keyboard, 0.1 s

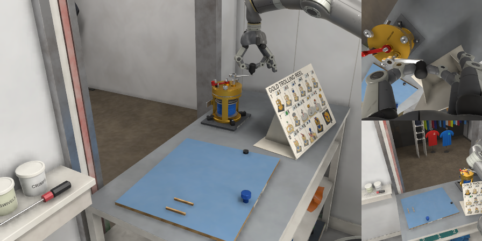R 308 461 1563, 0 100 2, 99 0 15, 22, tips 0 -25 158, 30 95 177, 0 20 160, -30 95 176. Base. Camera 1522, -2 41 91, 100 4 0

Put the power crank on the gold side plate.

> f1 x14
